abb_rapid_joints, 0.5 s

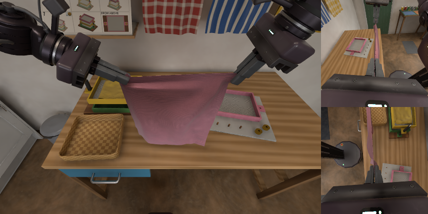R joints 156 54 -117 112 -80 49 -119, 414 -182 396, 12 34 -93, 99 0 13, 2. L joints 142 71 -118 122 -32 48 -98, 417 88 394, 5 -85 -52, -99 3 -14, 2. Torso joints 685. Base. Head 0 47. Camera 134 0 596, 68 0 -73, 0 -100 0
T_ROB_R: MoveAbsJ [155.9,53.9,-116.6,111.6,-80.2,49.4,-119.4], vmax, fine, tool0;
T_ROB_R: g_MoveTo 1.8;
T_ROB_L: MoveAbsJ [142.1,71.2,-118.0,121.6,-32.3,47.9,-97.7], vmax, fine, tool0;
T_ROB_L: g_MoveTo 2.1;
Set_torso [685.0];
Set_base [0.0,0.0,0.0];
Set_head [0.0,47.0];

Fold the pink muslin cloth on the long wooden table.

T_ROB_R: MoveAbsJ [155.9,53.9,-116.6,111.6,-80.3,49.3,-119.5], vmax, fine, tool0;
T_ROB_R: g_MoveTo 0.0;
T_ROB_L: MoveAbsJ [142.1,71.2,-118.0,121.6,-32.4,48.0,-97.7], vmax, fine, tool0;
T_ROB_L: g_MoveTo 0.0;
